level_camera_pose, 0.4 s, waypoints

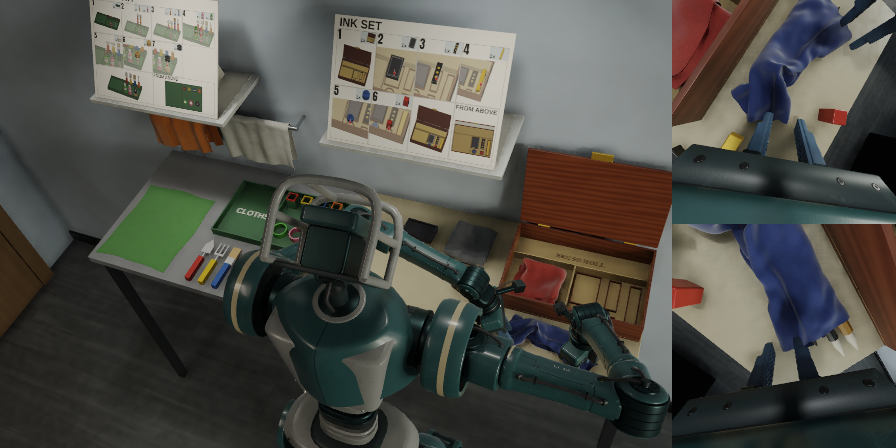R 360 1475 784, 4 100 4, 77 -6 64, 27. L 207 1467 873, 39 91 -13, -7 -11 -99, 31. Base. Camera 1512, -11 75 65, 99 15 0
R590869446504600504577494564027 L552867468539591487493489401031 B500500500

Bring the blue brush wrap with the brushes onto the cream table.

R589875447504600505577494564027 L555874467540592493472505404031
